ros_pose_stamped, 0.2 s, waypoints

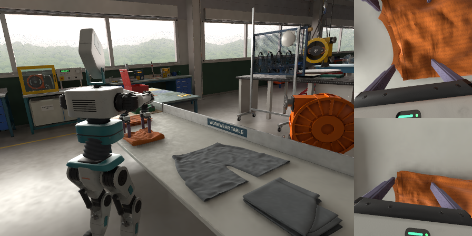R 605 -27 824, 3 3 -100, -63 -77 -4, 126. L 463 87 823, 3 3 -100, -63 -77 -4, 126. Base. Camera -1092 -956 1417, 91 34 -25, 33 -94 -5
right_pose: {position: {x: 0.6048, y: -0.0273, z: 0.8244}, orientation: {x: -0.942, y: 0.336, z: -0.009, w: 0.018}}
right_gripper: {position: 0.1257}
left_pose: {position: {x: 0.4631, y: 0.0874, z: 0.8234}, orientation: {x: -0.942, y: 0.335, z: -0.009, w: 0.017}}
left_gripper: {position: 0.1258}
base: {forward: 0.0000, left: 0.0000, turn_left: 0.000}

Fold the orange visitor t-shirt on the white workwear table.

right_pose: {position: {x: 0.6064, y: -0.0251, z: 0.8210}, orientation: {x: -0.942, y: 0.335, z: -0.010, w: 0.023}}
right_gripper: {position: 0.1255}
left_pose: {position: {x: 0.4652, y: 0.0906, z: 0.8193}, orientation: {x: -0.942, y: 0.335, z: -0.009, w: 0.026}}
left_gripper: {position: 0.1257}
